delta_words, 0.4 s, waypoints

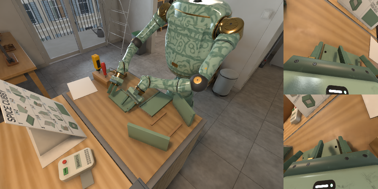R -227 653 717, -44 62 -65, -59 35 73, 50. L -107 653 586, -65 68 -34, -68 -32 66, 50. Base. Camera 704, 0 68 73, 100 1 0

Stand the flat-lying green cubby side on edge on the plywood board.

R right 5 down 9 near 10 tipaway 0 L left 10 down 11 away 6 tipaway 0 B500500500
